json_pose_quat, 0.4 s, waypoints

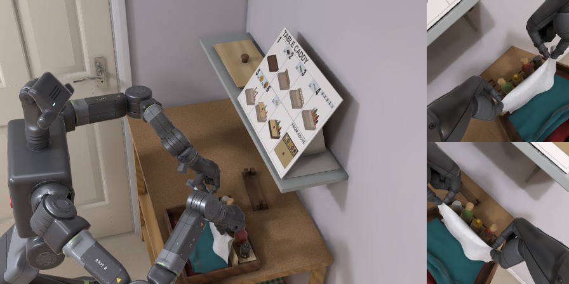R 526 -240 152, -2 9 -100, 98 22 0, 0, tips 15 30 123, 18 45 123, 6 45 63, -10 43 56, -22 42 51. L 514 -63 149, -3 -8 -100, -98 20 1, 0, tips 16 -43 122, 16 -58 124, 7 -45 63, -10 -43 56, -22 -41 51. Base. Camera 142 -1325 1468, 22 73 -64, 96 -28 2
{"right": {"position": [0.526, -0.240, 0.152], "rotation": [0.034, -0.623, -0.781, -0.028], "gripper": 0.000, "thumb": [0.015, 0.030, 0.123], "index": [0.018, 0.045, 0.123], "middle": [0.006, 0.045, 0.063], "ring": [-0.010, 0.043, 0.056], "little": [-0.022, 0.042, 0.051]}, "left": {"position": [0.514, -0.063, 0.149], "rotation": [0.035, 0.632, -0.774, 0.023], "gripper": 0.000, "thumb": [0.016, -0.043, 0.122], "index": [0.016, -0.058, 0.124], "middle": [0.007, -0.045, 0.063], "ring": [-0.010, -0.043, 0.056], "little": [-0.022, -0.041, 0.051]}, "base": [0.000, 0.000, 0.000]}

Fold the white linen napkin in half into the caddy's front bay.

{"right": {"position": [0.527, -0.239, 0.153], "rotation": [0.034, -0.623, -0.781, -0.027], "thumb": [0.016, 0.036, 0.122], "index": [0.018, 0.043, 0.122], "little": [-0.022, 0.042, 0.050]}, "left": {"position": [0.513, -0.061, 0.149], "rotation": [0.036, 0.632, -0.774, 0.023], "gripper": 0.001, "thumb": [0.016, -0.045, 0.121], "index": [0.016, -0.056, 0.123], "little": [-0.021, -0.041, 0.052]}}
